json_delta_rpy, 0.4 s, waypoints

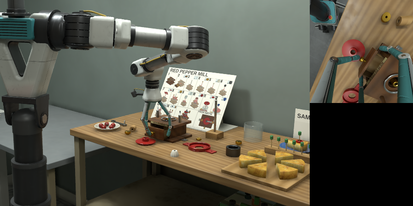R 464 -328 41, 1 1 -100, 89 -45 1, 92, tips 0 -12 200, 64 35 200, -63 36 200. Base. Camera -1251 -803 566, 94 25 -21, 26 -96 1

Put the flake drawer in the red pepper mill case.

{"arm": {"position": {"x": 0.5, "y": -0.4, "z": 0.0}, "rotation": {"roll": 0.0, "pitch": 0.1, "yaw": 0.0}, "grip": 0.47, "thumb": {"thumb_x": 0.0, "thumb_y": -0.5, "thumb_z": 0.0}, "index": {"index_x": -7.4, "index_y": -2.5, "index_z": 0.5}, "middle": {"middle_x": 5.1, "middle_y": -2.1, "middle_z": 1.0}}, "base": {"forward": -0.1, "left": -0.2, "turn_left": 0.0}}
